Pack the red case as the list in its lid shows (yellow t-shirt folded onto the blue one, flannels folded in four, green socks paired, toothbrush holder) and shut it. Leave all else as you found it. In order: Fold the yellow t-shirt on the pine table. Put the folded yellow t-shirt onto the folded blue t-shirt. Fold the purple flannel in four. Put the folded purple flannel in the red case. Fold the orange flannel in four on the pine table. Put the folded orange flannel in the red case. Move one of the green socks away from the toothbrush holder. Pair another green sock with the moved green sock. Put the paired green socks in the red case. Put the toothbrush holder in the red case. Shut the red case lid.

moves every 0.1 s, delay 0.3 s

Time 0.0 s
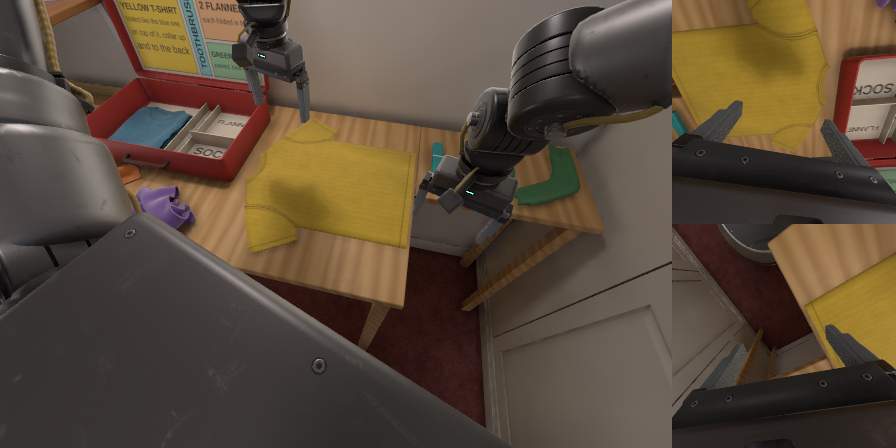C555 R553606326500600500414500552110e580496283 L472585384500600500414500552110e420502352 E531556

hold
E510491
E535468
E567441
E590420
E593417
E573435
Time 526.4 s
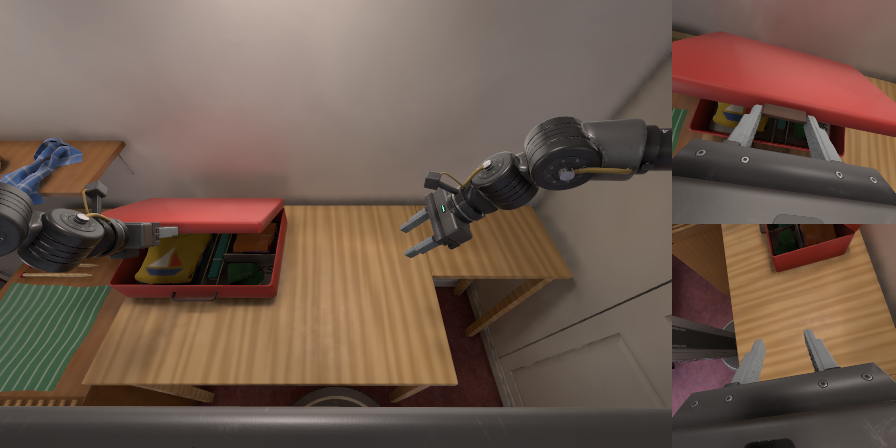C551 R538622338442582500500500600055e630540312 L399627347500577564600500500060e346553273 E500552

L500522488
L500524488
L500525489
L500524490
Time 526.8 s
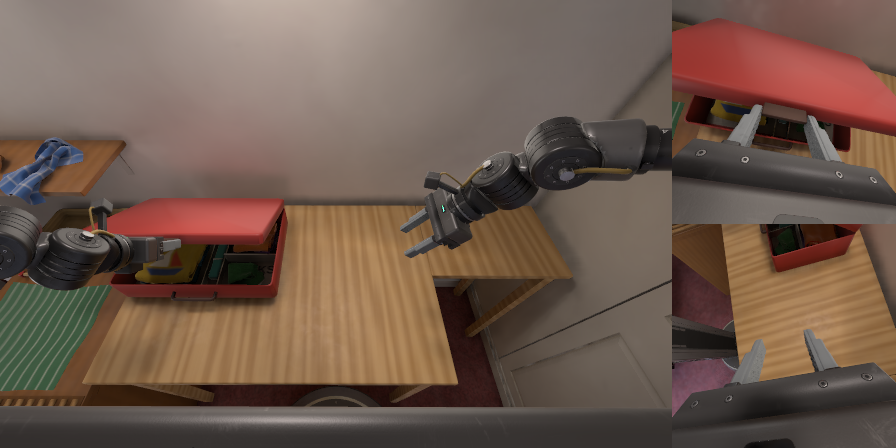C551 R538622338442582500500500600055e630540312 L399635343500577564600500500060e345557269 E500552

L500524491
L500525491
L500525492e502509503
L500524493500500500500
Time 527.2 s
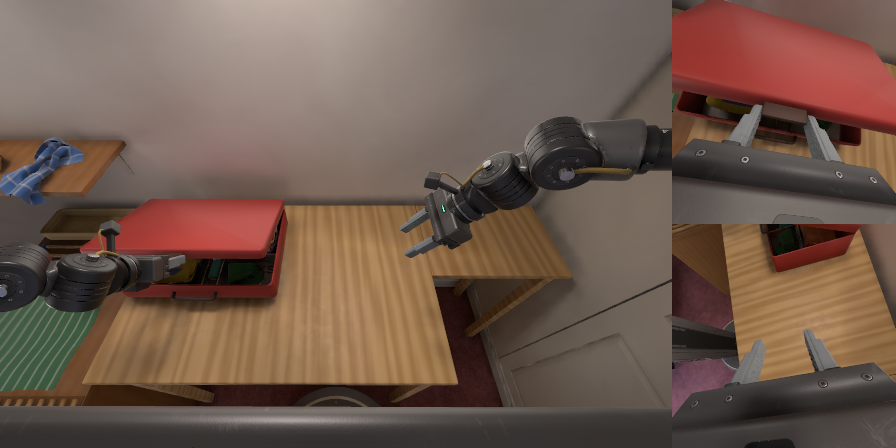C551 R538622338442582500500500600055e630540312 L399645338500577564600500500060e345561267 E500552

L500522494
L500521495500500500500
L500520495501500500500
L500518496
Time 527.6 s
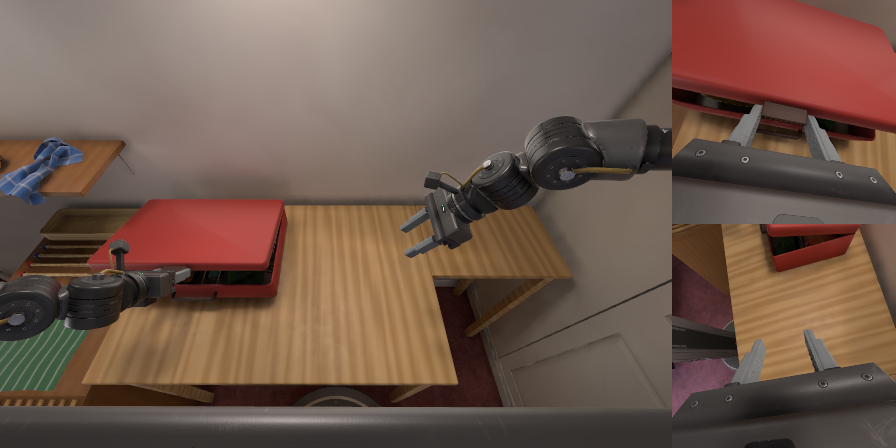C551 R538622338442582500500500600055e630540312 L399655335500576565600500500060e345566268 E500552

L500517497
L500514497500500500500
L500512498
L500510498
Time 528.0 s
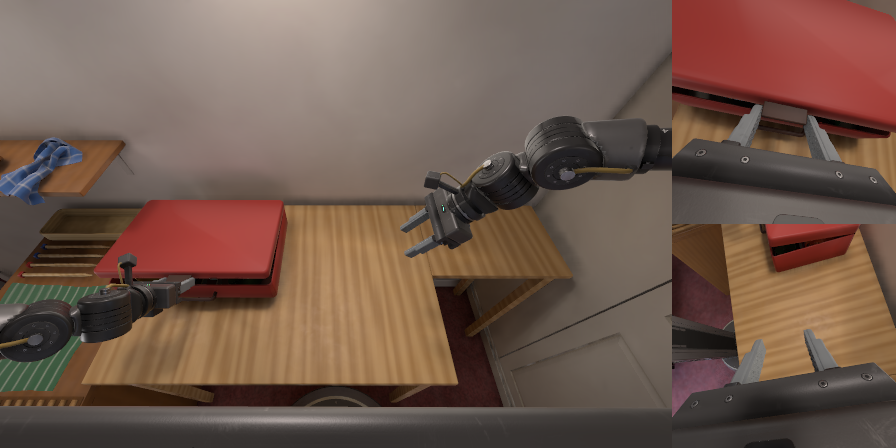C551 R538622338442582500500500600055e630540312 L399662333500575566600500500060e347571269 E500552

L500507499
L500504499
hold
hold
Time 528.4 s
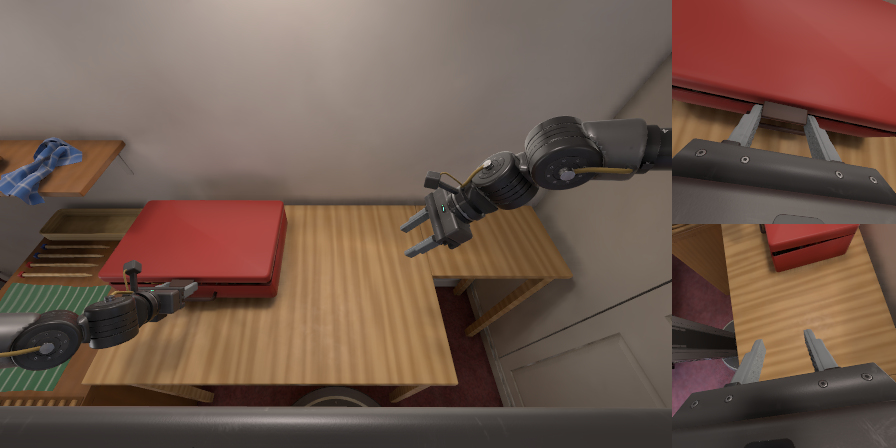C551 R538622338442582500500500600055e630540312 L399667332500575566600500500060e348574270 E500552

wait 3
L501502500500500500500
L501504500
L501505500
L501505500500500500500e501506498
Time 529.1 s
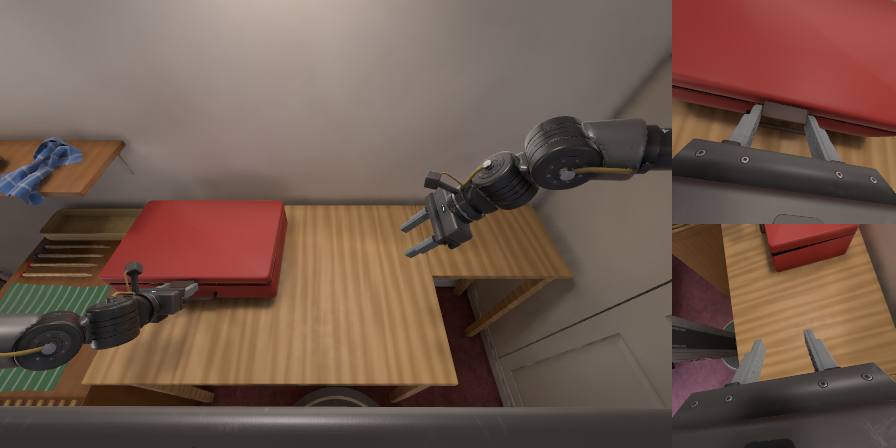C551 R538622338442582500500500600055e630540312 L399667332500575566600500500060e348574270 E500552

L501505500
L501504500
L501504500500500500500
L501505500
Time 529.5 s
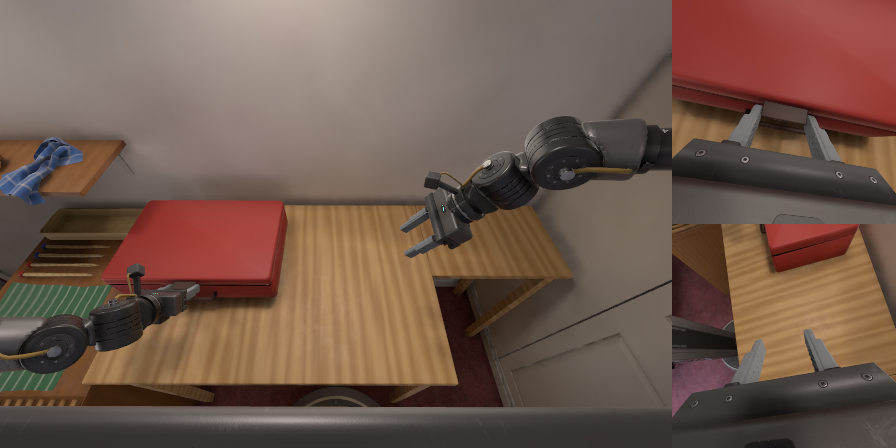C551 R538622338442582500500500600055e630540312 L399669332500574567600500500060e349577270 E500552

L501506500
L501505500
L500500500500500500500
L501500500
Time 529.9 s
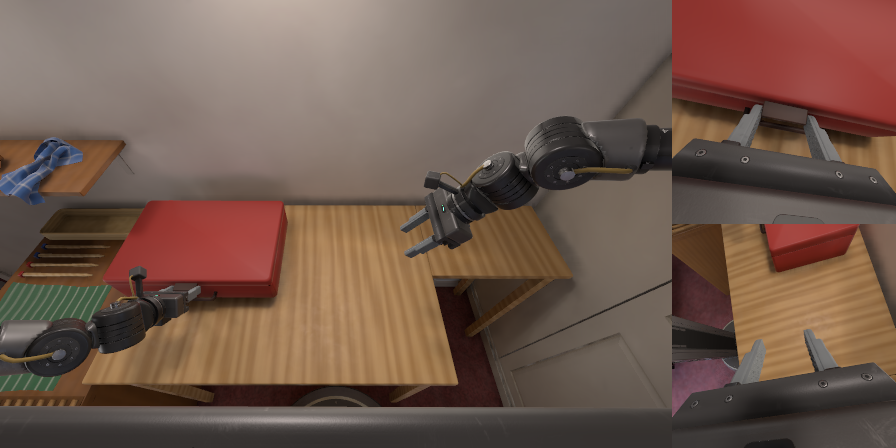C551 R538622338442582500500500600055e630540312 L399671332500574567600500500060e349578271 E500552

hold
hold
hold
hold
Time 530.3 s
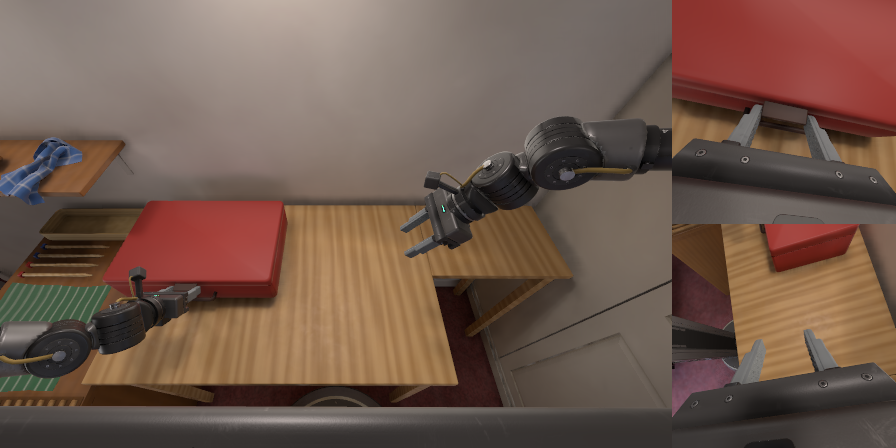C551 R538622338442582500500500600055e630540311 L399671332500574567600500500060e349578270 E500552

hold
hold
L501500500499500500510
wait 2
L501500500500500500500
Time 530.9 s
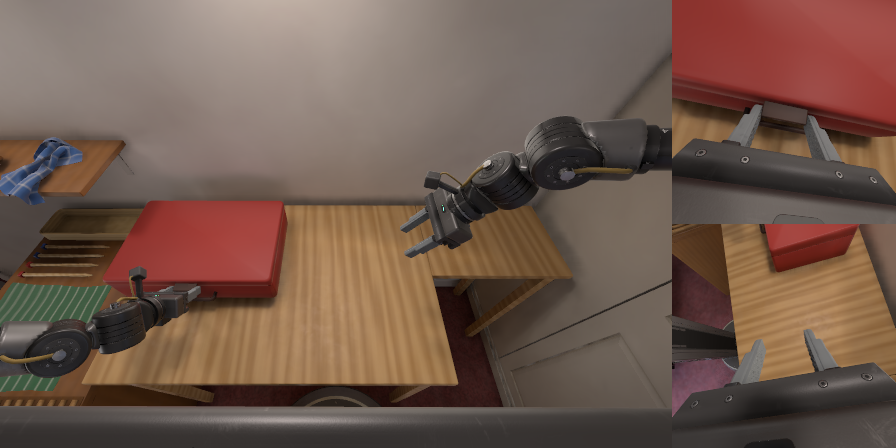C551 R538622338442582500500500600055e630540312 L399671332500574567600500500060e349578270 E500552

L500500500500500500515
hold
hold
hold
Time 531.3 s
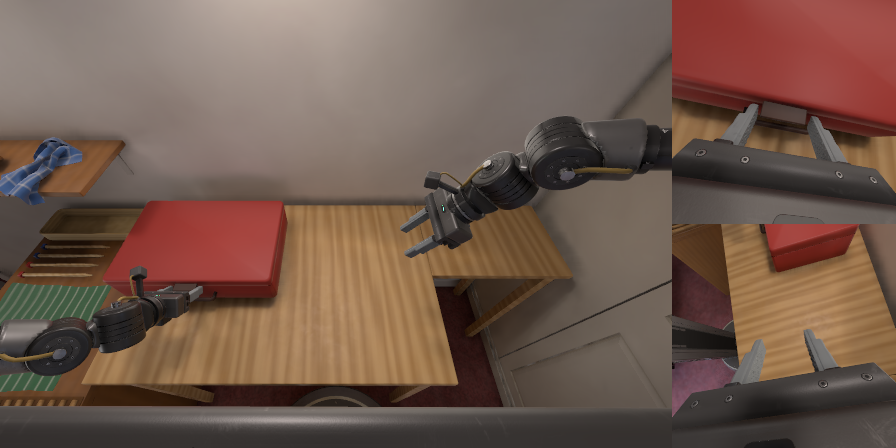C551 R538622338442582500500500600055e630540311 L399671332500574567600500500077e349578270 E500552

hold
L500497497499500500500
L500494494498500500503
L500489490497500500500
L500486487496500500505
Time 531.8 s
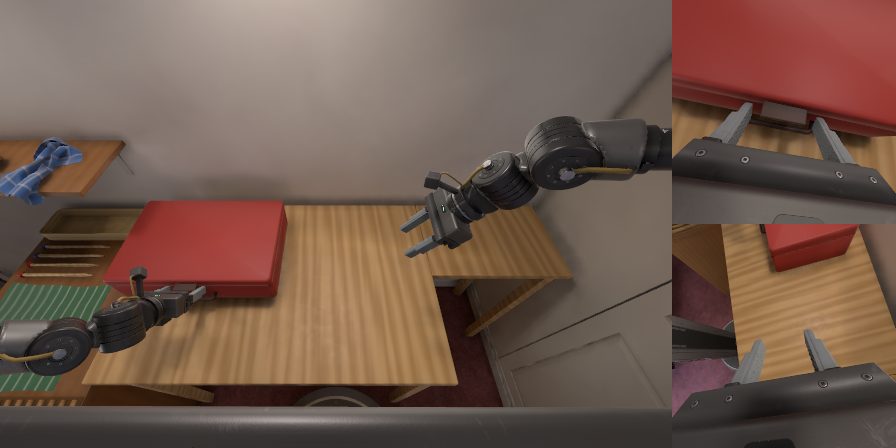C551 R538622338442582500500500600055e630540311 L399671332500575567600500500085e349577270 E500552

L500484486496500500500
L500484486496500500500
L500484487495500500500
L501484488494500500500
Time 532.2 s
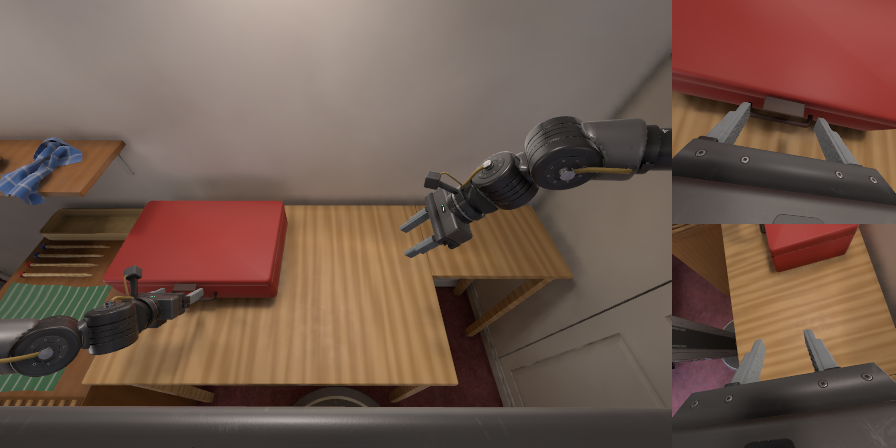C551 R538622338442582500500500600055e630540312 L399666327500578563600500500090e346572266 E500552

L501484489494500500500
L500484489493500500500
L500483489493500500500
L499482490493500500500
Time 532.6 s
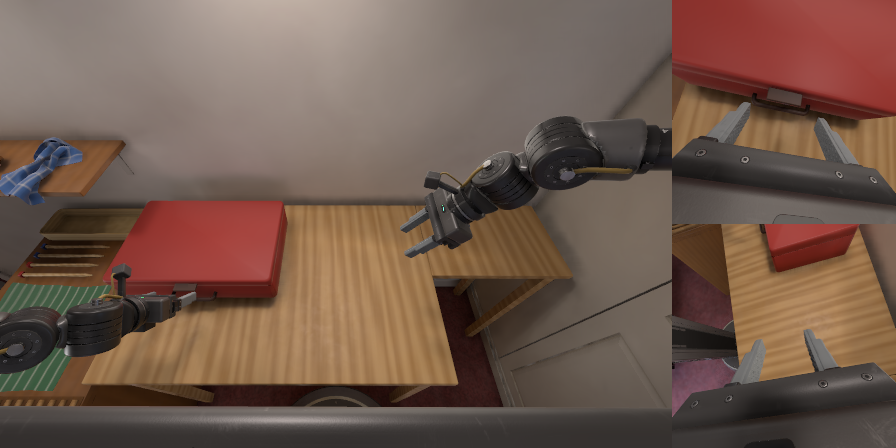C551 R538622338442582500500500600055e630540312 L399659322500582558600500500090e344566262 E500552

L500482490493500500500
L499482491493500500500
L499489494495500500500
L499496498
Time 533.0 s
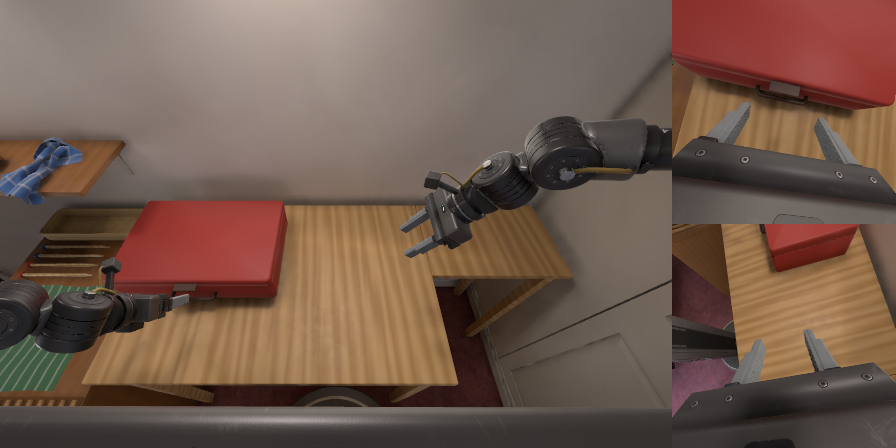C551 R538622338442582500500500600055e630540312 L399652318500587550600500500090e343561261 E500552

hold
hold
hold
hold
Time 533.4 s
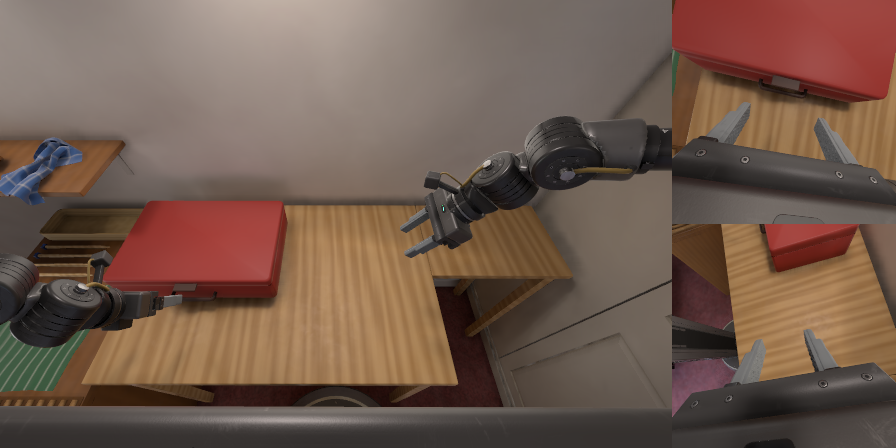C551 R538622338442582500500500600055e630540312 L399648316500589545600500500090e343559262 E500552

L501500500
hold
hold
hold
hold
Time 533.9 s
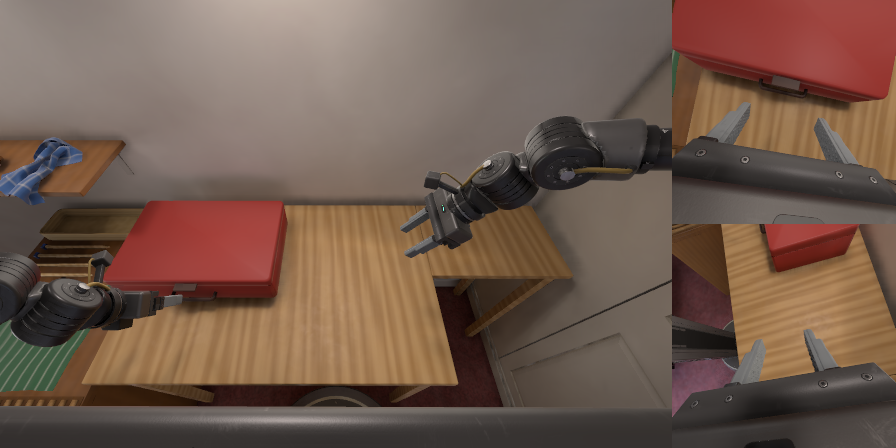C551 R538622338442582500500500600055e630540312 L399648316500589545600500500090e344560263 E500552

hold
hold
hold
hold
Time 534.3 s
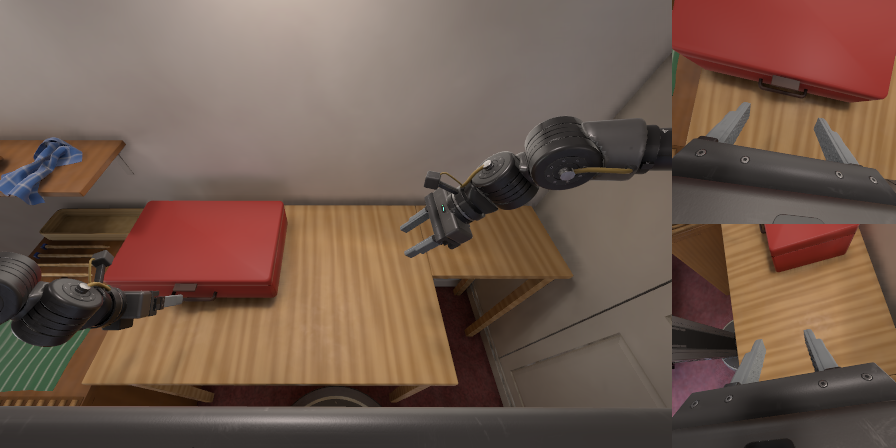C551 R538622338442582500500500600055e630540312 L399648316500589545600500500090e344560263 E500552

hold
hold
hold
hold
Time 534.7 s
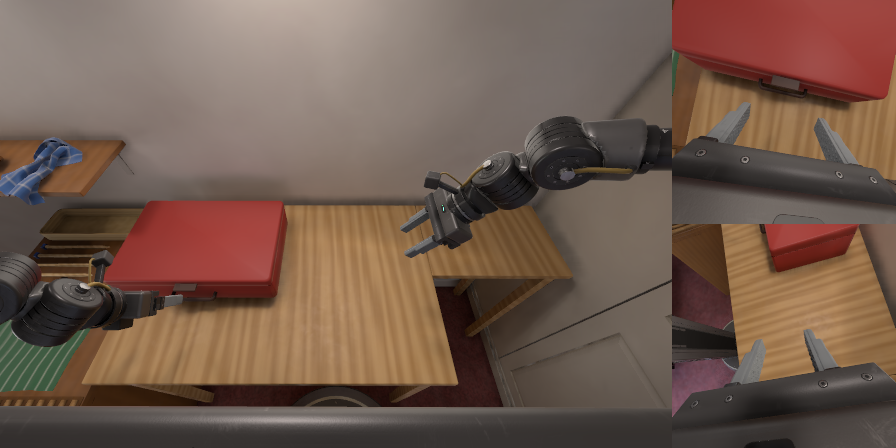C551 R538622338442582500500500600055e630540312 L399648316500589545600500500090e344560263 E500552

done
